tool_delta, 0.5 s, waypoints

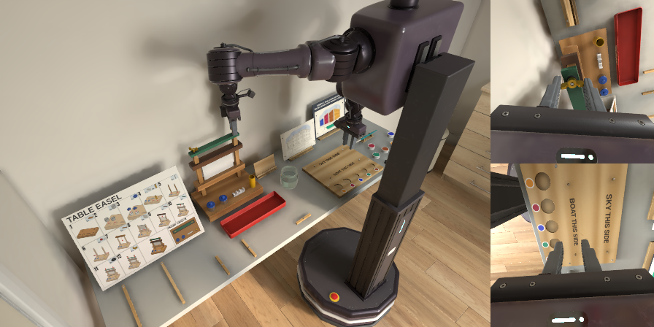R 401 865 1078, 1 100 1, -57 0 82, 28. L -97 734 1052, 0 100 0, 27 0 -96, 34. Base. Camera 1797, -4 66 75, 100 7 0

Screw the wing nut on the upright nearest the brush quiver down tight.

R500500500500500500500 L500499500500500500512 B500500500
